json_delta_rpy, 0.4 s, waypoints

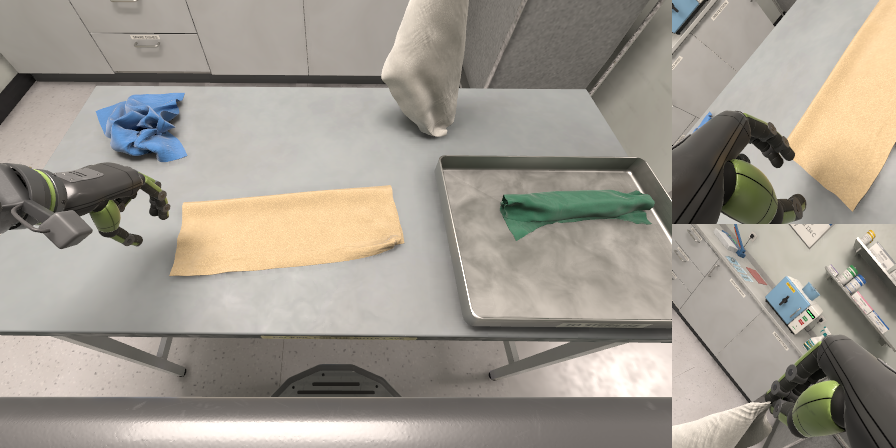R 690 -179 1250, 39 0 -92, 87 33 36, 0, tips 15 42 124, 25 47 125, 6 44 124, -10 43 56, -22 41 51. L 346 283 915, 0 0 -100, -93 35 0, 35, tips 15 -22 124, 24 -72 126, 7 -72 125, -10 -40 66, -21 -39 60. Base. Head 0 58. Camera 91 1 1327, 53 0 -85, 0 -100 0

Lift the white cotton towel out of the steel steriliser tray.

{"right": {"position": {"x": 6.0, "y": 121.4, "z": -105.1}, "rotation": {"roll": 0.0, "pitch": 0.0, "yaw": 0.2}, "thumb": {"thumb_x": 3.2, "thumb_y": 26.2, "thumb_z": -12.9}, "index": {"index_x": -6.3, "index_y": -13.2, "index_z": -6.4}, "middle": {"middle_x": -1.8, "middle_y": -11.2, "middle_z": -7.4}, "ring": {"ring_x": -0.5, "ring_y": -0.5, "ring_z": -0.3}, "little": {"little_x": 0.4, "little_y": 0.0, "little_z": -0.1}}, "left": {"position": {"x": -0.1, "y": 0.1, "z": -0.1}, "thumb": {"thumb_x": -0.1, "thumb_y": 0.4, "thumb_z": 0.1}, "index": {"index_x": 0.0, "index_y": 0.1, "index_z": 0.0}, "middle": {"middle_x": -0.2, "middle_y": -0.5, "middle_z": 0.0}, "ring": {"ring_x": -0.1, "ring_y": 0.0, "ring_z": -0.2}, "little": {"little_x": 0.6, "little_y": -0.1, "little_z": -0.5}}}
